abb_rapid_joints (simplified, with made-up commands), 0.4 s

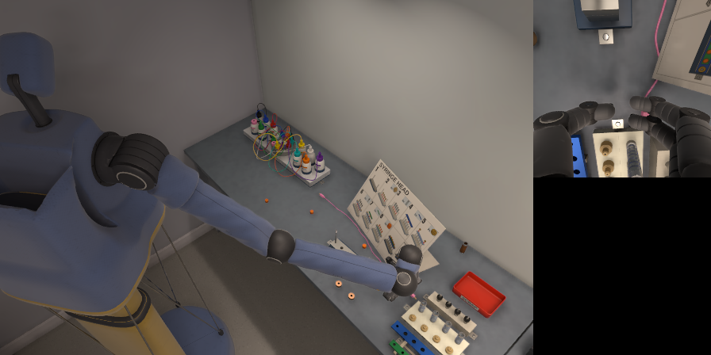R joints 10 35 99 59 -85 -104 32, 185 -1040 34, 2 -1 -100, 70 -71 2, 20, tips 0 -22 159, 15 20 160, -15 20 160. Torso joints 928. Base. Camera -585 -845 1402, 67 24 -70, 23 -97 -10
MoveAbsJ [10.3,35.1,99.3,58.9,-84.6,-104.1,31.8], v10, fine, tool0;
g_MoveTo 19.8;
Set_thumb [0.0,-21.9,158.6];
Set_index [15.2,20.2,160.3];
Set_middle [-15.2,20.4,160.2];
Set_torso [927.9];
Set_base [0.0,0.0,0.0];

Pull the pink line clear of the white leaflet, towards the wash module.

MoveAbsJ [13.2,28.0,97.9,68.9,-75.6,-106.7,26.6], v150, fine, tool0;
g_MoveTo 19.9;
Set_index [15.2,20.1,160.3];
Set_middle [-15.2,21.0,160.3];
